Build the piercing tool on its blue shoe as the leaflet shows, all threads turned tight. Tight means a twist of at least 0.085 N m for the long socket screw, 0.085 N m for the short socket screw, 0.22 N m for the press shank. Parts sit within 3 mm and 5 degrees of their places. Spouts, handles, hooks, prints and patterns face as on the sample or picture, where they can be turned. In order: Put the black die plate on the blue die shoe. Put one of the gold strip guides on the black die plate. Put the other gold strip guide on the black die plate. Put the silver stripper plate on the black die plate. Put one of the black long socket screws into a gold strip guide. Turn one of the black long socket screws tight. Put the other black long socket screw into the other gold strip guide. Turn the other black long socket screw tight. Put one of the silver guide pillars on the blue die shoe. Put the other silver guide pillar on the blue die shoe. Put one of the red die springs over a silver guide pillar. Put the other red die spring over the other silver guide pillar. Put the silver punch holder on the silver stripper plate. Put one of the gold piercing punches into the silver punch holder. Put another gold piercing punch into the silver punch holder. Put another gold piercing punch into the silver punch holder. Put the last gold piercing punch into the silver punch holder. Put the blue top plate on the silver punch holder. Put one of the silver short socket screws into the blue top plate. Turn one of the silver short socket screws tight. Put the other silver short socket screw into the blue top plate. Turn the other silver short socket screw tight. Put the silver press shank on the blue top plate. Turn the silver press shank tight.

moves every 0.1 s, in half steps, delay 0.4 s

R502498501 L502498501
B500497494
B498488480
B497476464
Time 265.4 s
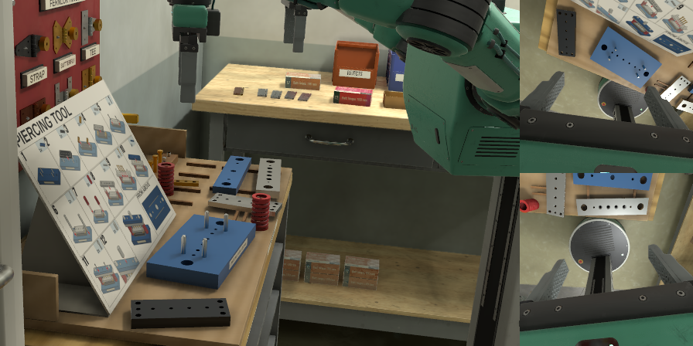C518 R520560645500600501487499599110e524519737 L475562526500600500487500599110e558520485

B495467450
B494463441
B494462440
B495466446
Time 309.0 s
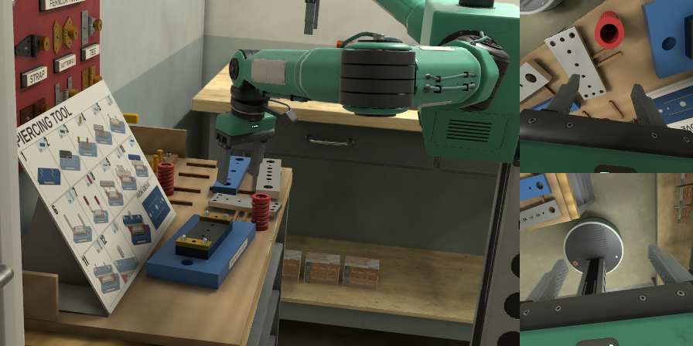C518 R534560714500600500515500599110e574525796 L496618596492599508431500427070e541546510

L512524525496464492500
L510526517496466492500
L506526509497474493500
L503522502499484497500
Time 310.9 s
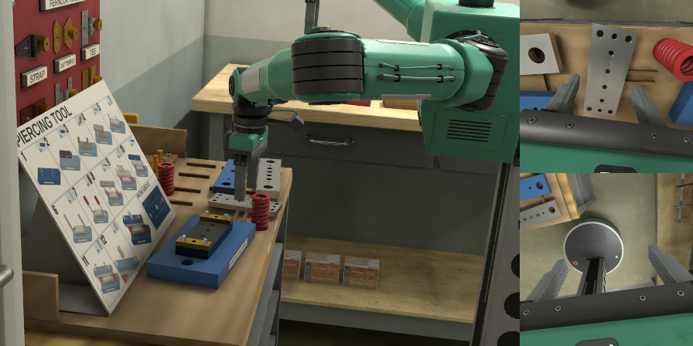C518 R534560715500600500515500599110e574525796 L500629606500600500472500404070e527548521

L502518501
L502512501
L503506499
hold
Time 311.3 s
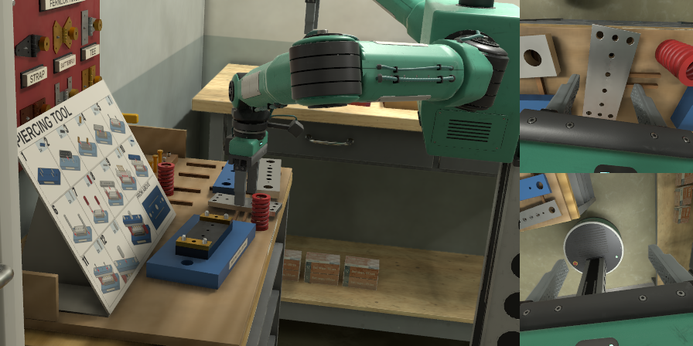C518 R534560715500600500515500599110e574525796 L500633606501600500472500404070e526549522

hold
L501498498500498500460
L500498500500498500460
L502498501500500500460
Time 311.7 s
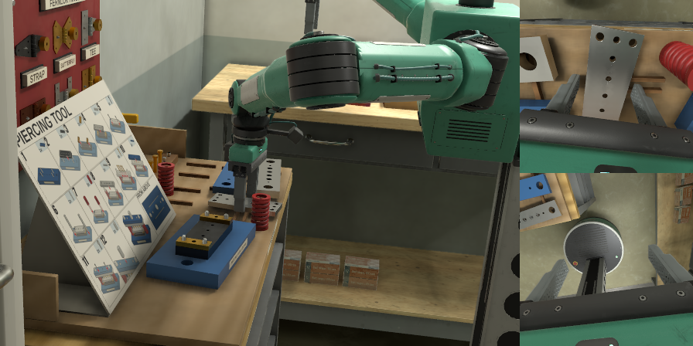C518 R534560715500600500515500599110e574525796 L500635606500600500472500404070e526549522

L502498501500500500490
L503498499500500500490
L503498499500500500490
hold
hold
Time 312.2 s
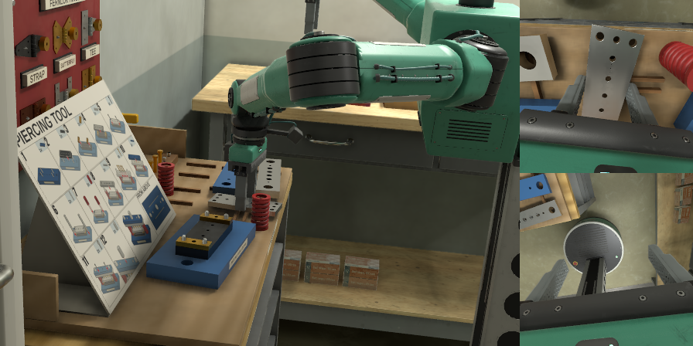C518 R534560715500600500515500599110e574525796 L500635606501600500473500404055e526549522

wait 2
L503492499
L503482499500502500500
L502464501500510500500
L502446501500518500500
L503430499502526501500
L503424495502534501500
L501436484500536500500e518474488
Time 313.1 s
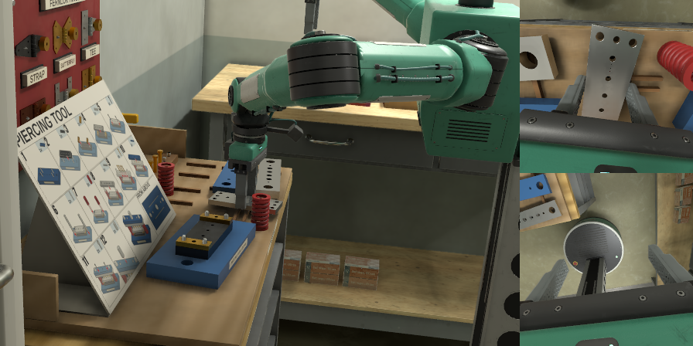C518 R534560714500600500515500599110e574525796 L500631606501600500470500405055e527548522

L496454473500536500500
L491474460500536500500
L489486449500536500500
L484492441500536500500
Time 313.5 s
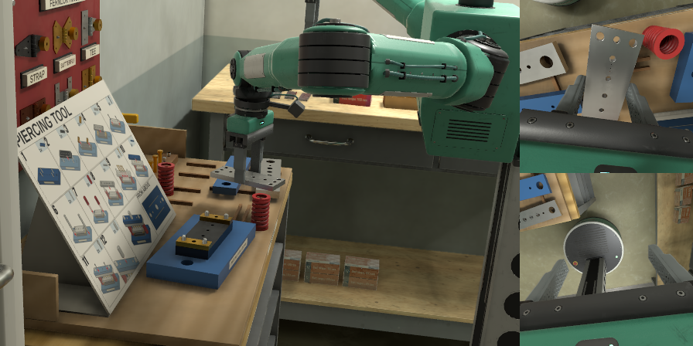C518 R534560715500600500515500599110e574525796 L500617604501600500448501415055e531543519

L482494437500536500500
L481496436499536502500
L482496434499536502500e539506471
L482494434500536500500
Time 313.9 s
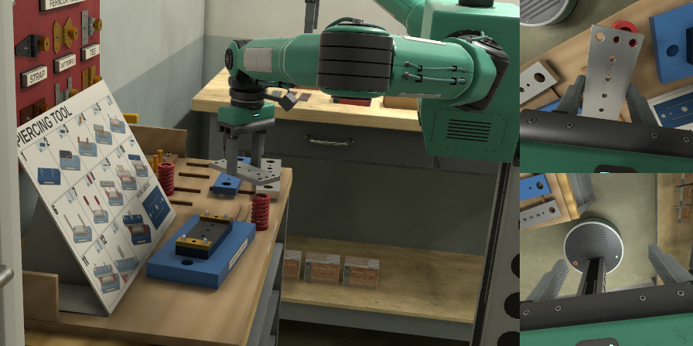C518 R534560714500600500515500599110e574525796 L497614594501600500426501433055e538544512

L480492433500536500500
L481492432500538500500
L481494432500538500500
L481494432500536500500
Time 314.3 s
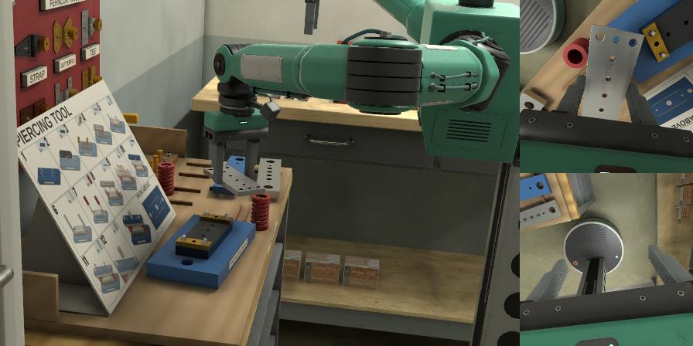C518 R534560714500600500515500599110e574525796 L493614579501600500410501455055e548547505

L482494434499536502500
L482496437499536502500
L486500442500536500500
L490506450500536500500
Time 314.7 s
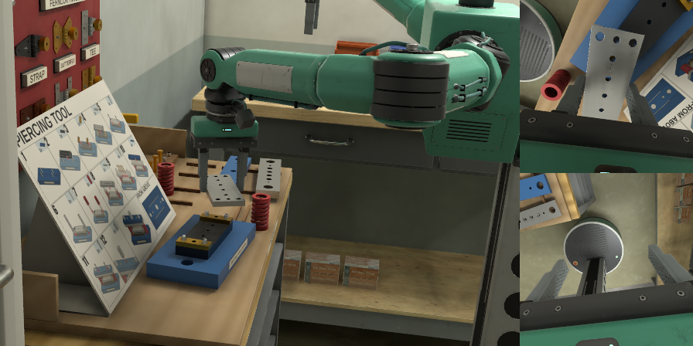C518 R534560714500600500515500599110e574525796 L488614563501600500402501483055e556550500

L493512461499536502500e511502495
L497518479499526502500e503496499
L502518494500516500500
L503508502
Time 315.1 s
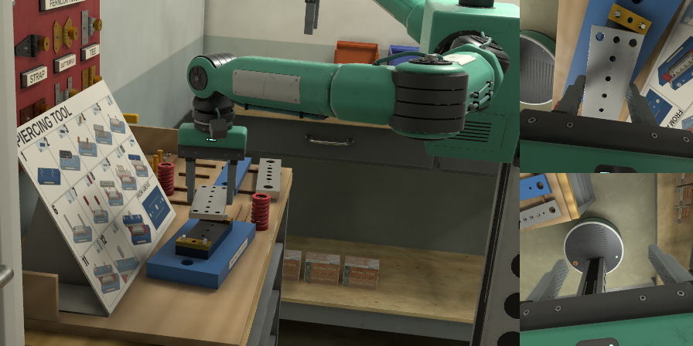C518 R534560714500600500515500599110e574525796 L484615550501600500401501511055e561552498

L503498502500502500500
hold
hold
hold
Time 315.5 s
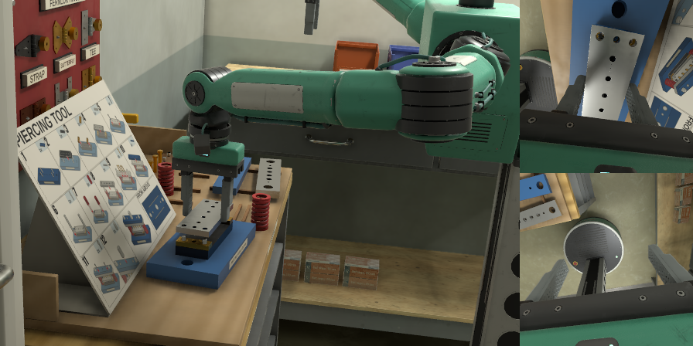C518 R534560714500600500515500599110e574525796 L484620547501600500403501525055e561552497

hold
L502492504
L504492505
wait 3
L502496501
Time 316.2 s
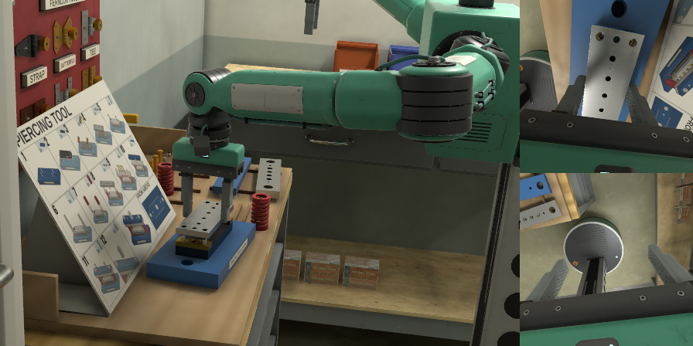C518 R534560714500600500515500599110e574525796 L484620547501600500403501525055e561552497

L502500501
L503504502
L503504502
L502504501
L502504501
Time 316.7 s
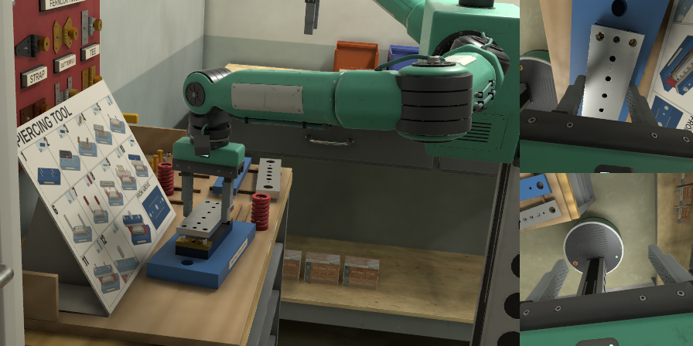C518 R534560714500600500515500599110e574525796 L484620547501600500403501525055e561552497

L503504502498498499500
L503508502
L502510501500500500500
L502510501
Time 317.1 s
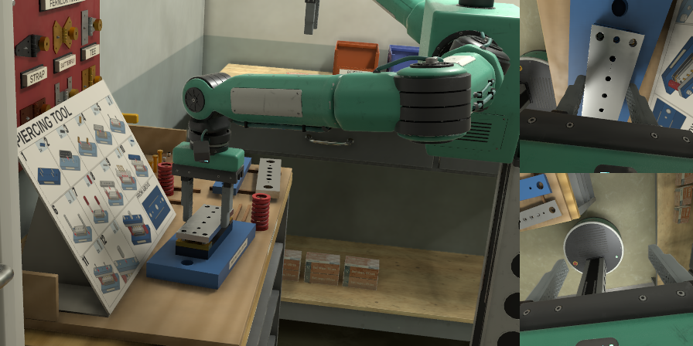C518 R534560714500600500515500599110e574525796 L484622547501600500403501525055e561552497

hold
L502508501
hold
hold
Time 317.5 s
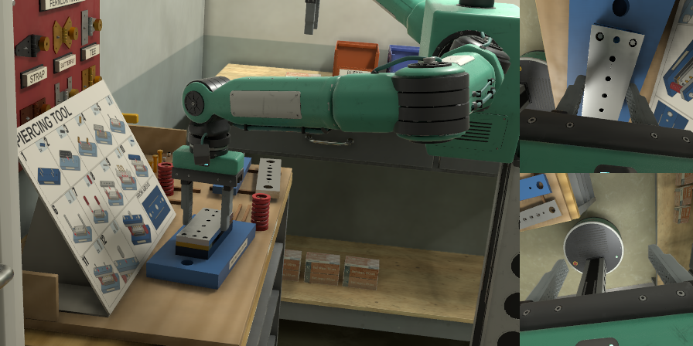C518 R534560714500600500515500599110e574525796 L484624547501600500403501524055e560553498

L502502501
L502500501500500500513
L503498502
hold
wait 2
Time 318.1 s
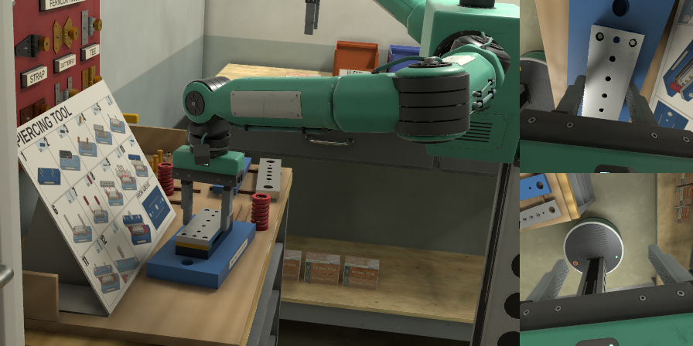C518 R534560714500600500515500599110e574525796 L484624547501600500403501524057e561553498

L503498499
hold
hold
hold
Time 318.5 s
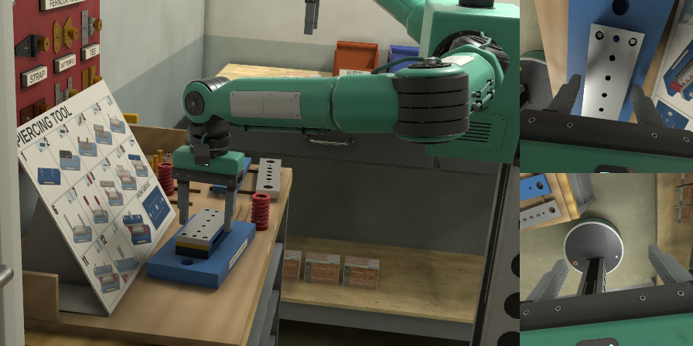C518 R534560714500600500515500599110e574525796 L484624548501600500403501524068e561553498

hold
L502484501
L501472503500498500500
L494466515500490500500
L485468533500482500486
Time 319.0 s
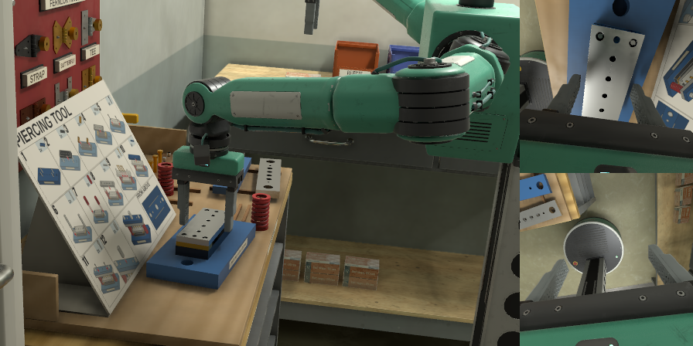C518 R534560714500600500515500599110e574525796 L484624547501600500403501524068e561553497

L476474561500476500500
L472482585500474500483
L470486598500474500500e425470546
L471486603499474502492
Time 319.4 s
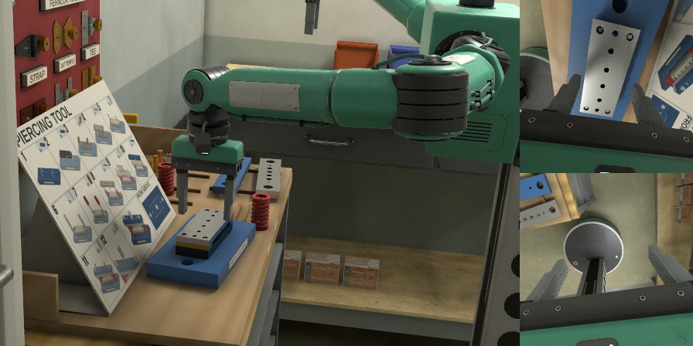C518 R534560714500600500515500599110e574525796 L482618551501600500401501517062e558551499

L472486605499476502500
L475490604500476500491
L471488603502474501500
L469490602502472501496
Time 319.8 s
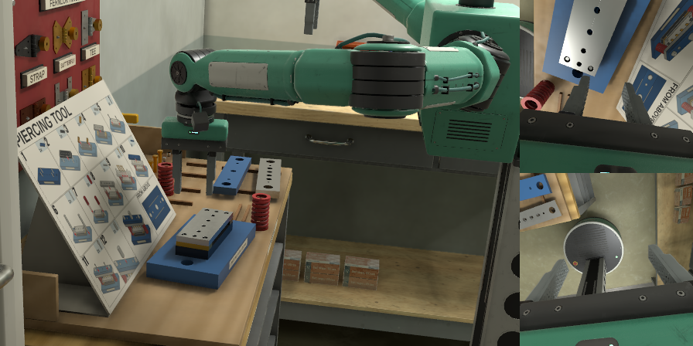C518 R534560714500600500515500599110e574525796 L475614571501600500400501497037e542545509

L463494601500472500500e433482580
L459498596500470500500
L454502582499468502500
L450512563501468503500
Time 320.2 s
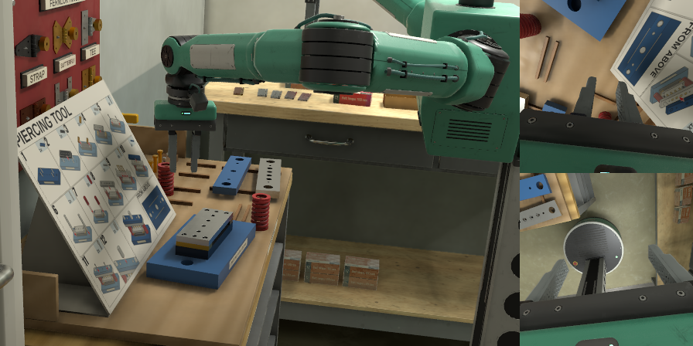C518 R534560714500600500515500599110e574525796 L468613594501600500403501477024e526542523

L451526532502468501500
L459534506500470500500
L476534496499478502500
L491528496501486503500
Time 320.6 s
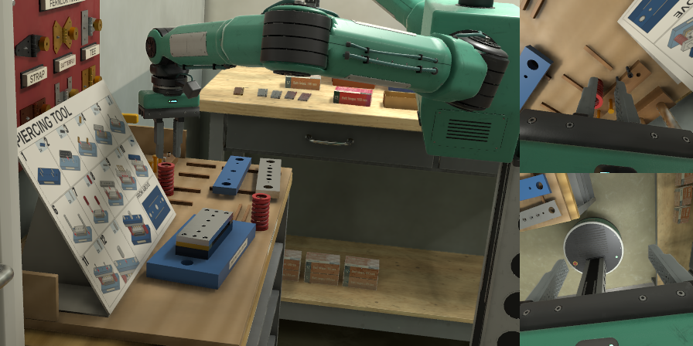C518 R534560715500600500515500599110e574525796 L457614613501600500411501454024e514541541

L499514497
hold
L503498499
hold
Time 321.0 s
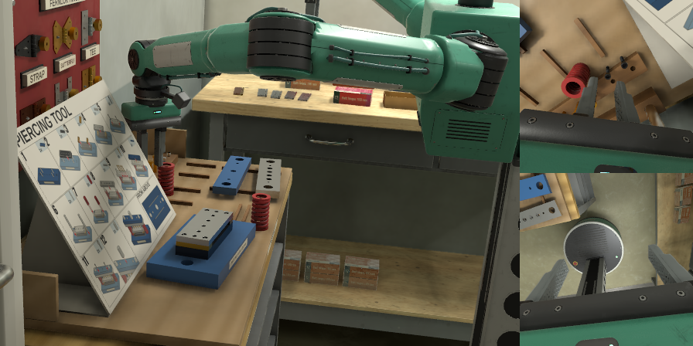C518 R534560715500600500515500599110e574525796 L451622613501600500421501439024e511545545

hold
hold
L501498498
L502498497
hold
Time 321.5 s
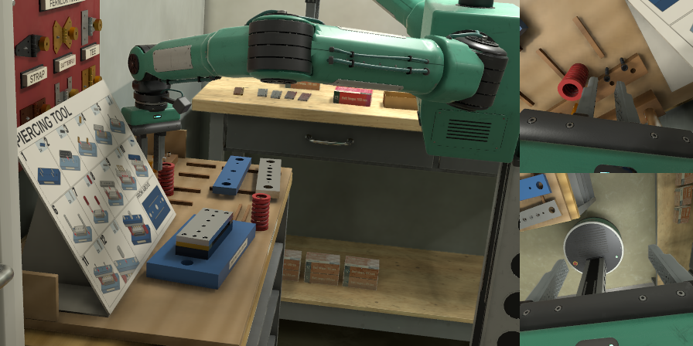C518 R534560715500600500515500599110e574525796 L451622613501600500421500439024e511545545

hold
hold
L500504500
L502512501
L502520501
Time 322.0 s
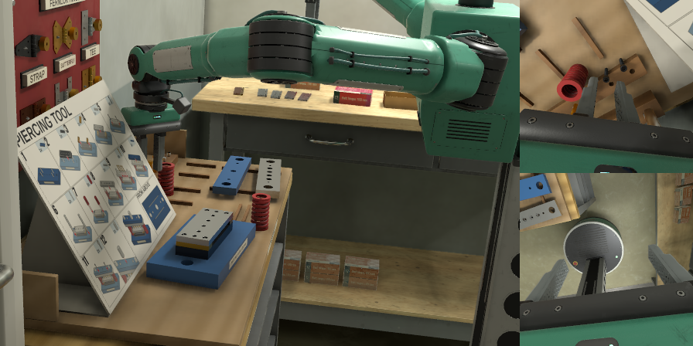C518 R534560715500600500515500599110e574525796 L451622613501600500421500439024e511545545

L503522499
L503518499
L503512499
L503506499
hold
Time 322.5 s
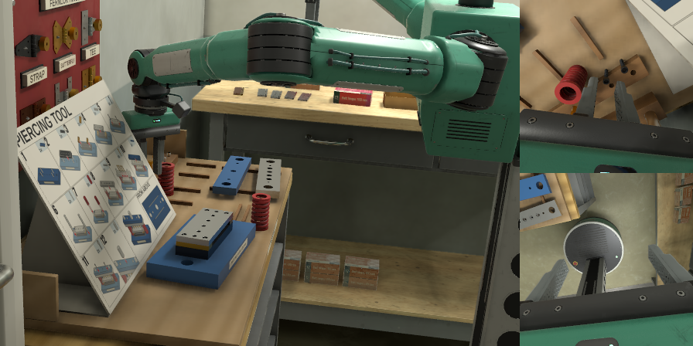C518 R534560715500600500515500599110e574525796 L451626613501600500421500439024e511547545

hold
L500498500500500500476
hold
L503498499
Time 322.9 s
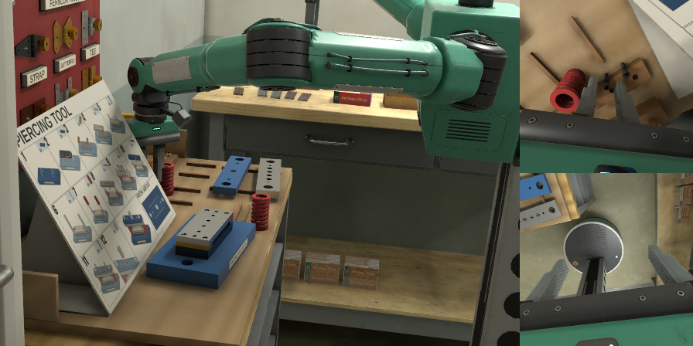C518 R534560715500600500515500599110e574525796 L451628613501600500421500439024e510548546

hold
hold
hold
L503492499
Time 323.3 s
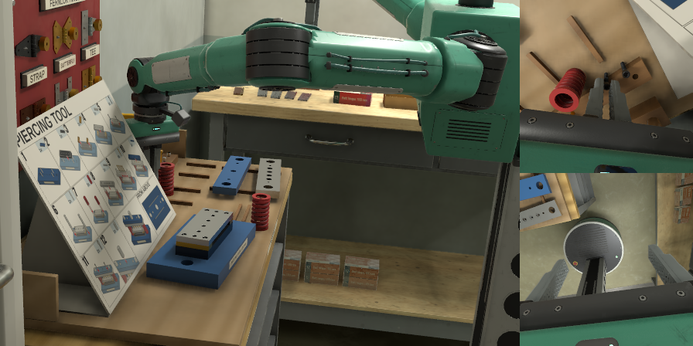C518 R534560715500600500515500599110e574525796 L451628613501600500421500439008e510548546

L503484499
L502470501e498486506
L503458502e502474504
L514440505500496500500e504470501
L524428507500492500500
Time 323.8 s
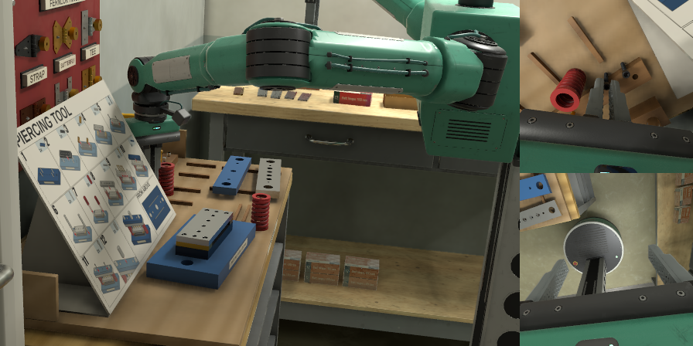C518 R534560715500600500515500599110e574525796 L451627613501600500421500439008e511548545

L530422501500490500500
L535422488500486500500
L534426468500482500500
L530434448498478499500
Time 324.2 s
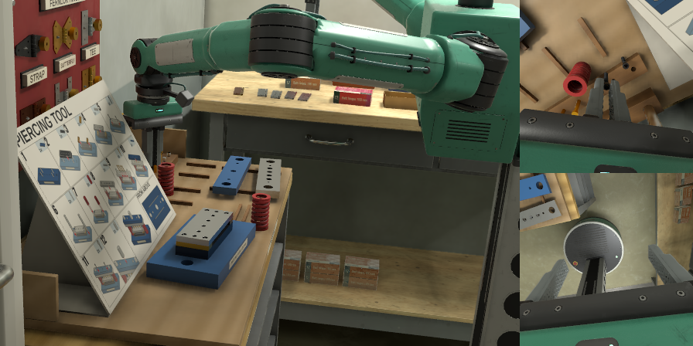C518 R534560715500600500515500599110e574525796 L453615614500600500423500436008e512541544

L525444428499472497500
L522452414501468498500
L519462409500466500500e548488443
L517470408498466499500
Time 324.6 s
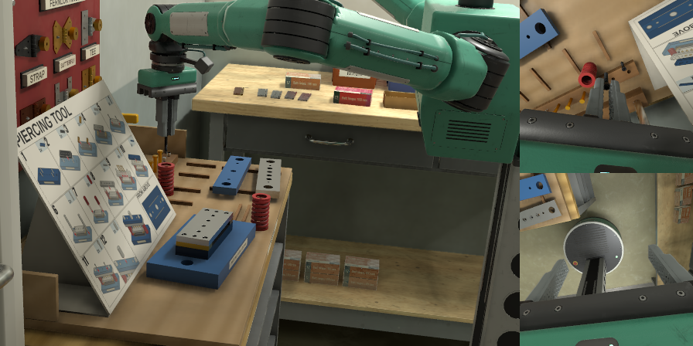C518 R534560715500600500515500599110e574525796 L461597606500600500434500425008e519534536

L513480410498466499500
L512488411500464500500
L514494412499464502500
L516498409497466501500
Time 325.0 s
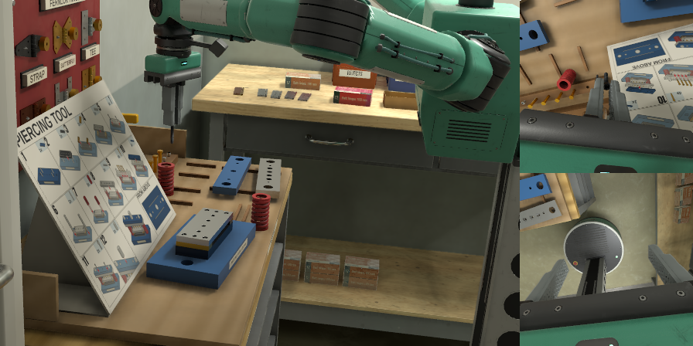C518 R534560714500600500515500599110e574525796 L464590588501600500453501412008e530532522

L516504409498466499500
L519512409500464500500e547518462
L522520406500464500500
L526528409500466500500
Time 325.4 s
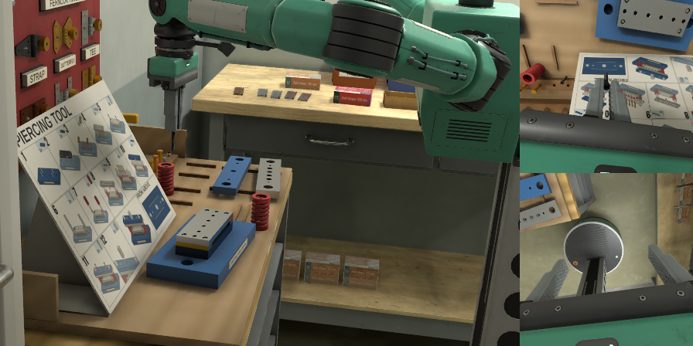C518 R534560714500600500515500599110e574525796 L467589568501600500478500402008e541536512

L532540413498468499500
L537550424497470501500
L538556441499472502500
L534558460500476500500
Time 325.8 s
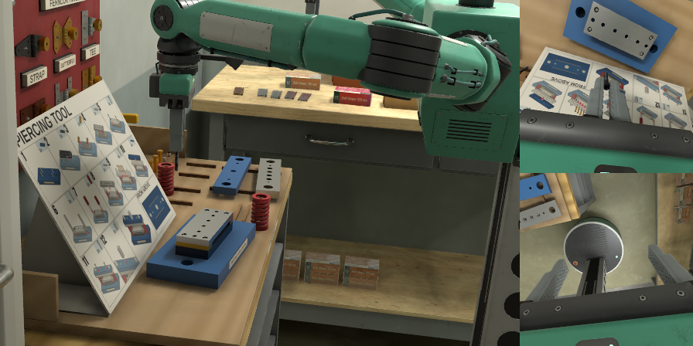C518 R534560714500600500515500599110e574525796 L471594547501600501506501400008e553542503

L523546480500484500500
L511530495500492500500
L503514502
hold
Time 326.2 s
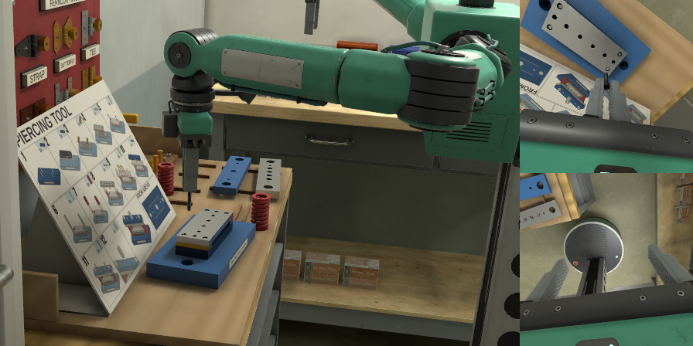C518 R534560714500600500515500599110e574525796 L479606533501600500527500404008e564550496

hold
hold
hold
hold
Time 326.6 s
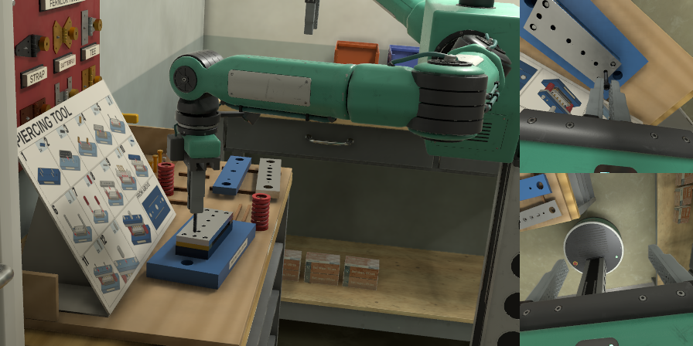C518 R534560714500600500515500599110e574525796 L480611532501600500530500405008e565551496

L502496504
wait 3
L503498502
L503502502497500501500
L502506501
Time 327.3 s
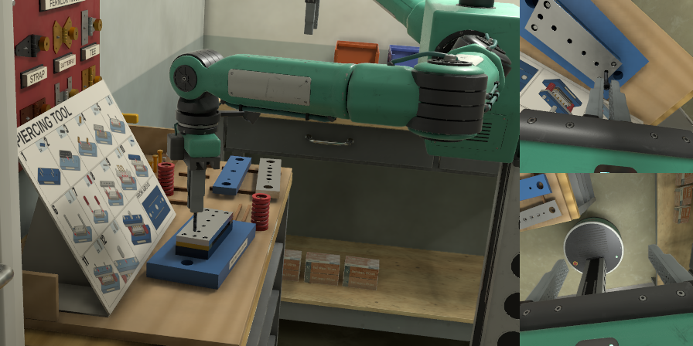C518 R534560714500600500515500599110e574525796 L480611533501600500530500405008e565551496

L502508501
L502508501
L502508501
L502508501
L503508502
